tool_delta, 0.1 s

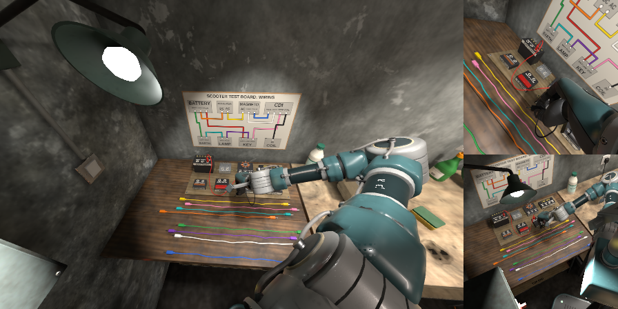R 32 585 414, -9 100 1, -30 -4 95, 0, tips 14 36 124, 16 56 126, 6 45 63, -10 43 56, -22 42 51. Base. Camera 717, 0 66 75, 100 0 0

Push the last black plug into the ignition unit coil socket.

R447497491499483501500t506532484i506467481m500500500r500500500l500500500 B500500500
